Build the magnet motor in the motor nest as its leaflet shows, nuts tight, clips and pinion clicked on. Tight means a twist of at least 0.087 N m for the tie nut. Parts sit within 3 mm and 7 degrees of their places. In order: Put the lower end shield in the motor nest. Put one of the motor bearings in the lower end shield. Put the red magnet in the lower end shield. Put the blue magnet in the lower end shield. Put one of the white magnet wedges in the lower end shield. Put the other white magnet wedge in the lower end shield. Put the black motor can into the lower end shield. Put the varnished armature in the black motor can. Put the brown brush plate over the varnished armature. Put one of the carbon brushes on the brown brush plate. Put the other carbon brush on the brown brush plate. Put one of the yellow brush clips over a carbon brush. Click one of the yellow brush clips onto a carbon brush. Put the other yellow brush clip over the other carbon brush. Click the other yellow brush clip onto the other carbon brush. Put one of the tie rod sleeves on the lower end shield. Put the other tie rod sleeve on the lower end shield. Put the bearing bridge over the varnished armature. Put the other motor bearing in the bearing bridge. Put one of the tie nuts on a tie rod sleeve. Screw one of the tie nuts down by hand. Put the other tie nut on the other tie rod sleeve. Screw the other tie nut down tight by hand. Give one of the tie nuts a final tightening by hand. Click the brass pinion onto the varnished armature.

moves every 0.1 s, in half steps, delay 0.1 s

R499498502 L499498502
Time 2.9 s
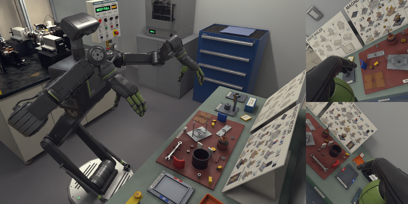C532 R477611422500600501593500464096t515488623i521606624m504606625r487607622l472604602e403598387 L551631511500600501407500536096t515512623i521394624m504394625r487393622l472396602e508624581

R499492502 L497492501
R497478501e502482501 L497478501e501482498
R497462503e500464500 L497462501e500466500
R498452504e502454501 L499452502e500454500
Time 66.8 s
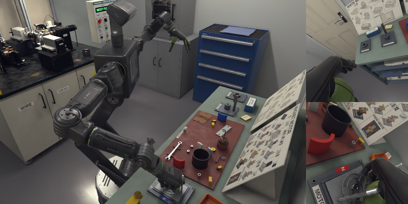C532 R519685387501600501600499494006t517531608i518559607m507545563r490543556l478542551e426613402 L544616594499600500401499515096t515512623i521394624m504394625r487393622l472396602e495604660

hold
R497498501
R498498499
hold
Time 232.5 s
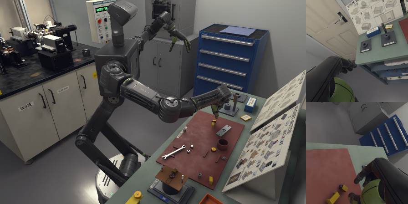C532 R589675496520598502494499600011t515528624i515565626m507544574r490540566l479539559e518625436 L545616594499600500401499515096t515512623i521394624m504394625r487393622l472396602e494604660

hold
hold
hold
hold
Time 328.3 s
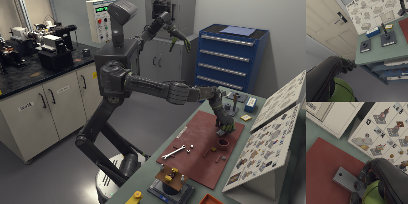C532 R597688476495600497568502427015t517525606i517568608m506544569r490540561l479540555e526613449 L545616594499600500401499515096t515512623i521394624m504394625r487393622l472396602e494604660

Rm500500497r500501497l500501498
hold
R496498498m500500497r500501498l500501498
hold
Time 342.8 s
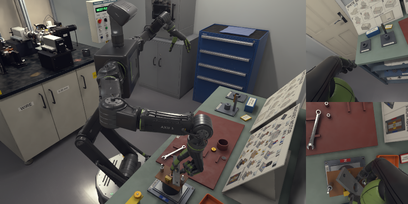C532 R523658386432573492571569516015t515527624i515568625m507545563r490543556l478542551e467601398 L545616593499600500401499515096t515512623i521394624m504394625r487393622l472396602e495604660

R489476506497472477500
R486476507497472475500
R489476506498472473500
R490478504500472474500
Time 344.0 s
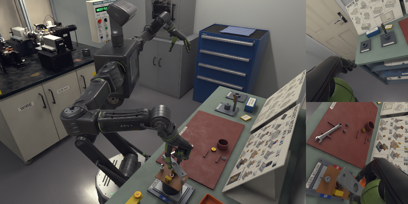C532 R520651388496595468576524560015t515527624i515568625m507545563r490543556l478542551e434609399 L544616594499600500401499515096t515512623i521394624m504394625r487393622l472396602e495604660

R490500502507476473500
R491502501509478473500
R491502501510478476500
R491504501509480478500
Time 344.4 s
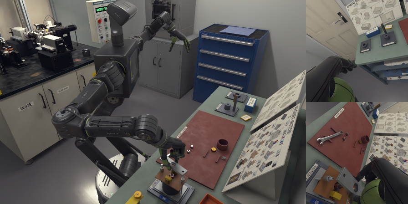C532 R519652388520594474567506574015t515527624i515568625m507545563r490543556l478542551e426614402 L544616594499600500401499515096t515512623i521394624m504394625r487393622l472396602e494603660

R493512501506486485500
R496518500503494493500
R499512502
hold
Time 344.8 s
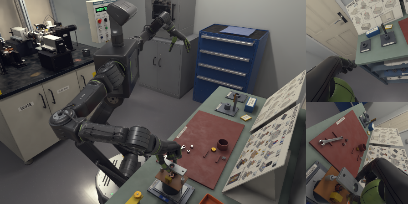C532 R518654388533592481560495580015t515527624i515568625m507545563r490543556l478542551e422616403 L544616594499600500401499515096t515512623i521394624m504394625r487393622l472396602e494604660

hold
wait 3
R502498501
hold
hold
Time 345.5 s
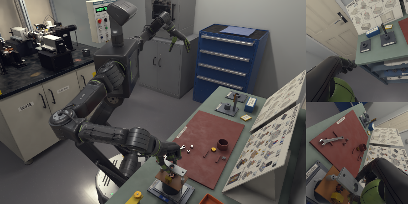C532 R518655388533592481560495580015t515527624i515568625m507545563r490543556l478542551e422616403 L544616594499600500401499515096t515512623i521394624m504394625r487393622l472396602e494604660

hold
R501502503501498503500
R502508501
R502506501499498502500
hold
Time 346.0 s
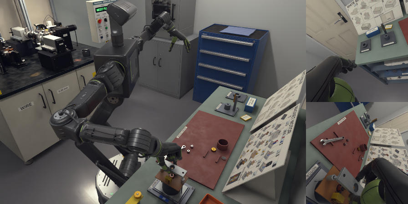C532 R518656388532593482559495581015t515527624i515568625m507545563r490543556l478542551e423616403 L544616594499600500401499515096t515512623i521394624m504394625r487393622l472396602e494604660

hold
hold
R497500501t503519495
R497504501
R499506502
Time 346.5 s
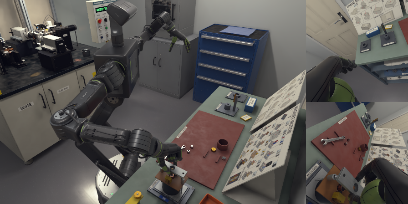C532 R518657388532593482559496581015t515527624i515568625m507545563r490543556l478542551e423616403 L544616594499600500401499515096t515512623i521394624m504394625r487393622l472396602e494604660

R499506502
hold
R499500502
hold
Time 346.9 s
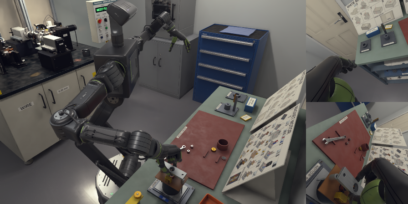C532 R518658388532593482559496581015t516527624i515568625m507545563r490543556l478542551e423616403 L544616593499600500401499515096t515512623i521394624m504394625r487393622l472396602e494604660

hold
R499506502
R499512502499498502500
R499512502
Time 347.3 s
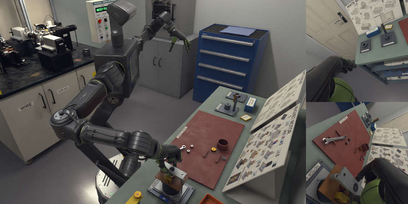C532 R518659388532593482559496581015t516527624i515568625m507545563r490543556l478542551e423616403 L544616594499600500401499515096t515512623i521394624m504394625r487393622l472396602e494604660

R499510502
hold
hold
hold
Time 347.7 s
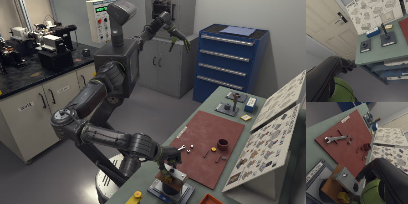C532 R518661388532593481558496581015t515527624i515568625m507545563r490543556l478542551e424615403 L544616594499600500401499515096t515512623i521394624m504394625r487393622l472396602e494604660

R500500500
R500498500t501514496i502486496
Rt500505499i500495499
Rt500499500i500501500
Rt500497500i500503500
Rt500496500i500503500
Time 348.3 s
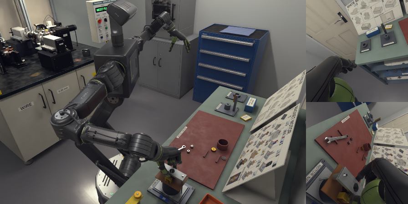C532 R518661388531593482558497581016t515526624i515570625m507545563r490543556l478542551e424615403 L544616594499600500401499515096t515512623i521394624m504394625r487393622l472396602e494604660

hold
R499496502i500499500
R499486502
R502474501t500498500i500499500m500499503r500498502l500499502
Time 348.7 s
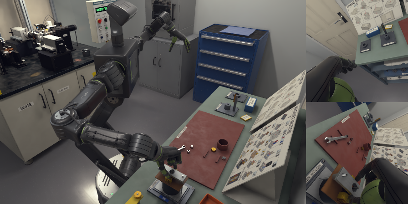C532 R518661388532593482558496581021t515523624i515572625m507545563r490543556l478542551e424615403 L544616594499600500401499515096t515512623i521394624m504394625r487393622l472396602e494604660

R502466501m500498507r500499504l500499503
R501466503i500501500m500498507r500498507l501498505
R499478502m500500507l500499503
R499490502m500500505r500500504l501498503
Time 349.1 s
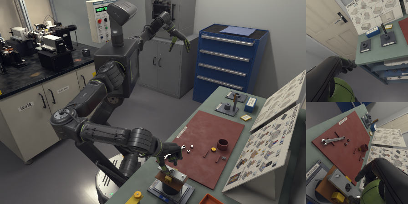C532 R518655388532593482558496581021t515521624i515571625m507543569r490541560l478541554e424615403 L544616594499600500401499515096t515512623i521394624m504394625r487393622l472396602e494604660

Rr500500502l501499503
Rr500500502
Rl500500501
Rt500496501i500505501r500500501
Rt500486502i499516502
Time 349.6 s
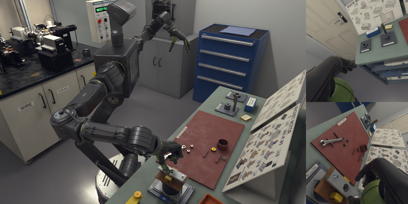C532 R518654388532593482558496581021t515521624i515572625m507543574r490541565l479539558e424615403 L544616594499600500401499515096t515512623i521394624m504394625r487393622l472396602e494604660

Rt500475500i500525500
Rt500473498i500526497r500500501l501500501
Rt500480497i501518497
hold
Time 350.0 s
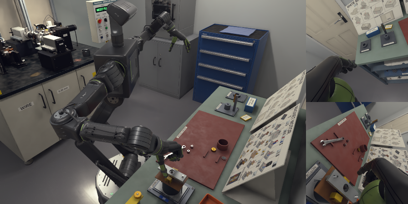C532 R518654388532593482558496581057t515498625i515597626m507543574r490541565l478539558e424615403 L544616594499600500401499515096t515512623i521394624m504394625r487393622l472396602e494604660

hold
hold
hold
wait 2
R510474506t500510501i499495501
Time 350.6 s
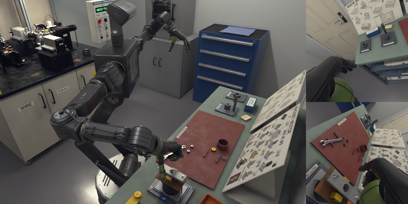C532 R518654388532593482558496581071t515488623i515604624m507543574r490541566l479539559e424615403 L544616594499600500401499515096t515512623i521394624m504394625r487393622l472396602e494604660

R524456514501502503500t500516501i499488501
R552466532503506508500t500514499i500488501
R577490545506508511500t500511494i500492499
R588512550508510512500t500511487i500492490
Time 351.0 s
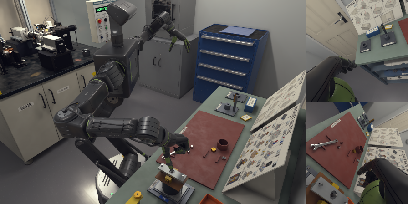C532 R526648393528594483560497580048t515504623i515591626m507543574r490541566l479539559e429612401 L544616594499600500401499515096t515512623i521394624m504394625r487393622l472396602e494604660

R587524551509510510500t501510484i500490484
R587528551507510509500t501511488i501490484
R585530551509510510500t502512494i502491491
R585528551509510510500t501508498i502490497
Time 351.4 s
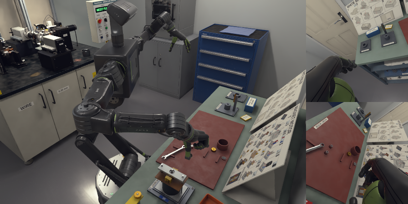C532 R545653404518598487566498575028t516518607i516578609m507543574r490541566l479539559e446605397 L544616594499600500401499515096t515512623i521394624m504394625r487393622l472396602e495604660

R585528551507512509500i501493499e596476508
R587530551508512508500t499500500i501495500e598476515
R585528551510510508500t500499500i501496500
R583530550510510508500t500499500i500497500
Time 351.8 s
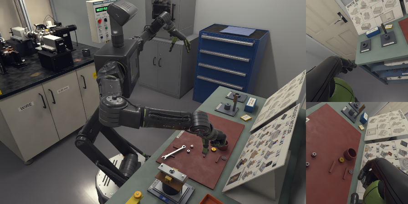C532 R563660415509599493572498570017t517524606i517569608m507543574r490541566l479539559e468600399 L545616594499600500401499515096t515512623i521394624m504394625r487393622l472396602e495604660

R582532547508510508500t501503500i500498500
R574542542508510506500t501504500
R561552536507508505500t500501499i500498499
R538554522t500504499i501495498m500500499r500500498l500500499
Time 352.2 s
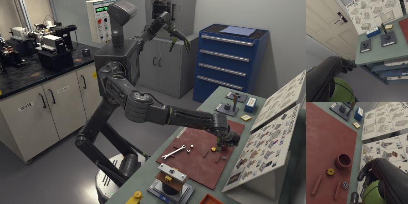C532 R580669425502600500577498564014t517526606i518566608m507543574r490541566l479539559e488601406 L545616594499600500401499515096t515512623i521394624m504394625r487393622l472396602e495604660

R519550512502502501500t500501500i500498500m500500501r500499500l500500501e529522519
R504530502t500504499i500497499m500500499r500500498l500500499
R500508500t500500501i499503501m500500501r500500501l500500501
Rr500500501
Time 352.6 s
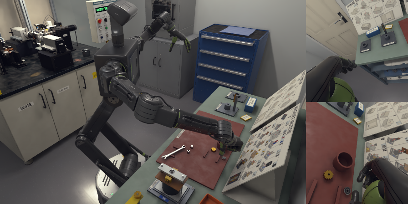C532 R584678427501600501578499563009t517529606i518563607m507543573r490540565l479539559e496606410 L545616594499600500401499515096t515512623i521394624m504394625r487393622l472396602e494604660

Rt500499501
R497498501
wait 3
R496496498
hold
